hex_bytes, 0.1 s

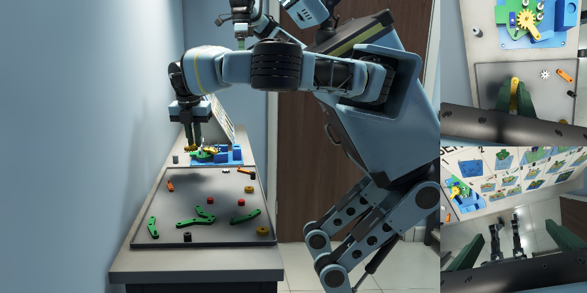R 78 36 1352, 0 100 0, 5 0 100, 110. L -81 261 995, 6 98 20, 96 -1 -27, 12. Base. Camera 1181, -1 27 96, 100 3 0

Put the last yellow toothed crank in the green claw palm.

80080080080080080000092F7F28487DC805895FFF800800800
